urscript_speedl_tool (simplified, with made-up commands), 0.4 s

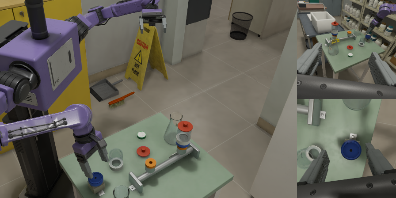R -145 841 689, 24 96 -14, -54 1 -84, 74. L 47 614 1301, 7 24 -97, -100 5 -6, 94. Base. Camera 955, 2 62 79, 100 -4 0

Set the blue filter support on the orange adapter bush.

right: speedl(in_tool([-0.011, 0.017, 0.002, -0.06, -0.04, 0.04]), a=5)
right: rq_move(55)
left: speedl(in_tool([0.000, 0.000, 0.000, 0.00, 0.00, 0.00]), a=5)
left: rq_move(0)
set_base([0.000, 0.000, 0.000])
